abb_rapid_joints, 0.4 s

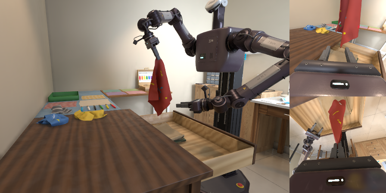R joints 138 -4 -145 72 -56 88 -12, 481 -41 514, -45 9 -89, -18 -98 -1, 2. L joints 26 71 -82 109 19 26 47, 420 125 247, 50 -86 -14, -86 -50 0, 48. Torso joints 744. Base. Camera 957 872 451, -38 -91 -17, -92 39 0
T_ROB_R: MoveAbsJ [137.5,-4.1,-145.5,72.4,-55.6,88.2,-12.2], vmax, fine, tool0;
T_ROB_R: g_MoveTo 1.9;
T_ROB_L: MoveAbsJ [25.7,71.3,-81.6,109.4,19.2,26.4,47.5], vmax, fine, tool0;
T_ROB_L: g_MoveTo 48.3;
Set_torso [744.5];
Set_base [0.0,0.0,0.0];

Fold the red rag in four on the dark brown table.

T_ROB_R: MoveAbsJ [137.5,-4.1,-145.6,72.4,-55.5,88.3,-12.3], vmax, fine, tool0;
T_ROB_R: g_MoveTo 0.0;
T_ROB_L: MoveAbsJ [25.8,68.3,-80.9,108.9,19.8,24.1,47.2], vmax, fine, tool0;
T_ROB_L: g_MoveTo 42.5;
Set_base [0.2,0.0,0.0];
